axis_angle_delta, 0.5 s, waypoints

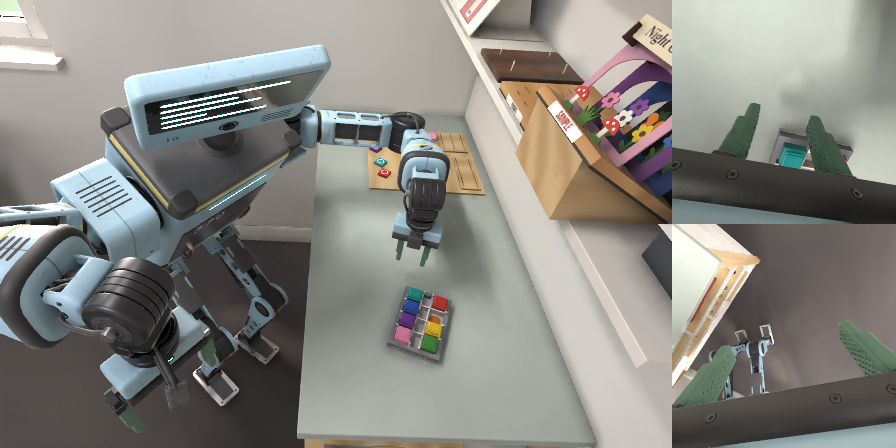R 466 -372 271, 0 0 -100, 0 -100 0, 110. L 526 237 70, 2 0 -100, 94 35 1, 50. Base. Camera 782 -451 856, -42 58 -70, 78 63 5

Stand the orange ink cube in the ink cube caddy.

right position: 0.0 0.0 0.0
left position: -13.4 14.9 0.7; rotation: -0.02 0.07 1.00 6.8
base: 0.0 0.0 0.0
